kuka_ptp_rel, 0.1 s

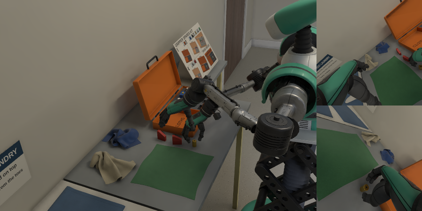R joints 43 17 -68 102 18 -72 43, 429 87 842, 0 1 -100, 87 49 0, 35, tips 15 22 124, 23 72 126, 7 71 126, -10 40 66, -21 39 60. L joints 36 96 -27 134 72 -63 47, 412 301 1062, 0 0 -100, -100 2 0, 96, tips 15 12 123, 21 -106 124, 4 -106 125, -13 -107 122, -28 -104 102. Torso joints 299. Base. Camera -42 1355 1838, 39 -77 -51, -91 -42 -6

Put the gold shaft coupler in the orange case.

R: PTP_REL {A1 -0.13, A2 0.09, A3 -0.05, A4 -0.08, A5 -0.10, A6 0.22, A7 0.00}
R: GRIP(34.7)
